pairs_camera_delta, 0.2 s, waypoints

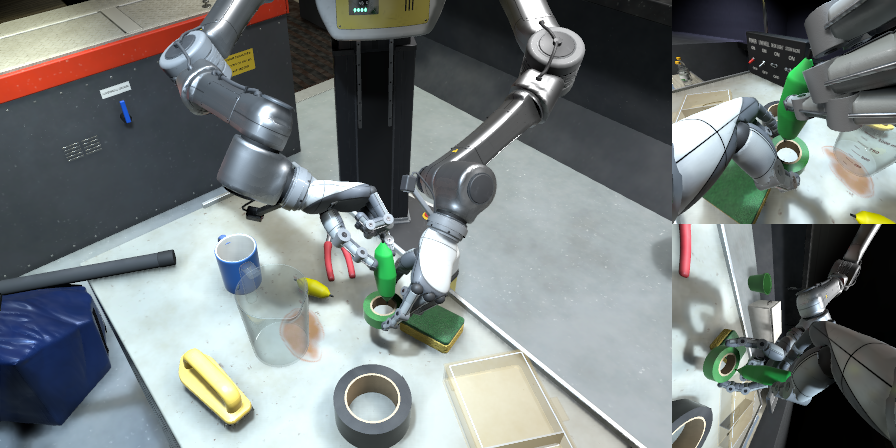R 66 45 851, 57 82 -8, 73 -46 50, 11, tips 15 30 134, 17 68 136, 7 47 76, -11 44 67. L 82 134 913, -58 63 51, -5 -66 75, 41, tips 12 -10 134, 17 -86 136, 7 -48 67, -11 -46 60. Camera 796, -5 -75 -66

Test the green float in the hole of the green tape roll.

R: position x=-1 y=+15 z=+14 rotation rx=-3.9 ry=+2.1 rz=-2.2 grip=-11 thumb thumb_x=-1 thumb_y=+5 thumb_z=-1 index index_x=+0 index_y=-5 index_z=-1 middle middle_x=+0 middle_y=+0 middle_z=-1 ring ring_x=+0 ring_y=+0 ring_z=-1 | L: position x=+0 y=+0 z=+0 grip=-15 thumb thumb_x=-2 thumb_y=-15 thumb_z=-1 index index_x=+2 index_y=+14 index_z=-1 middle middle_x=+0 middle_y=+0 middle_z=+1 ring ring_x=+0 ring_y=+0 ring_z=+0
